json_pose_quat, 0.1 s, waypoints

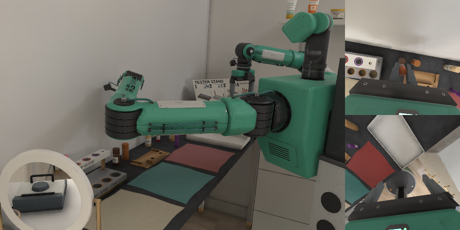R 485 -122 266, 0 0 -100, 0 -100 0, 110. L 580 474 169, 31 16 -94, 48 -88 1, 18. Base. Camera -581 1009 567, 79 -55 -26, -56 -83 3
{"right": {"position": [0.485, -0.122, 0.266], "rotation": [0.000, 1.000, 0.000, -0.001], "gripper": 0.110}, "left": {"position": [0.580, 0.474, 0.169], "rotation": [0.040, -0.953, -0.245, -0.173], "gripper": 0.018}, "base": [0.000, 0.000, 0.000]}

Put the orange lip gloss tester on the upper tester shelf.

{"right": {"position": [0.486, -0.123, 0.266]}, "left": {"position": [0.539, 0.538, 0.169], "rotation": [0.040, -0.954, -0.246, -0.168], "gripper": 0.000}}
